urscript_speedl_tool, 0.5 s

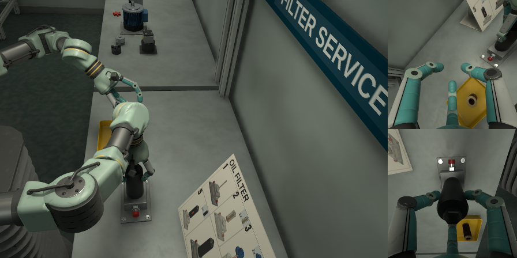R -113 782 607, 0 100 0, -92 0 40, 51, tips 0 -34 146, 30 17 146, -28 16 146. L -145 680 822, 72 67 -17, -23 0 -97, 40, tips 0 28 147, 25 -14 147, -24 -14 146. Base. Camera 931, 7 68 73, 100 -10 0

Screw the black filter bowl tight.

speedl(in_tool([-0.001, 0.000, 0.001, 0.00, 0.00, 2.04]), a=5) # right
rq_move(190) # right
set_thumb([0.000, 0.000, 0.000]) # right
set_index([0.000, 0.000, 0.000]) # right
set_middle([0.000, 0.000, 0.000]) # right
speedl(in_tool([0.000, 0.000, 0.000, 0.00, 0.00, 0.00]), a=5) # left
rq_move(182) # left
set_thumb([0.000, 0.000, 0.000]) # left
set_index([0.000, 0.000, 0.000]) # left
set_middle([0.000, 0.000, 0.000]) # left
set_base([0.000, 0.000, 0.000])
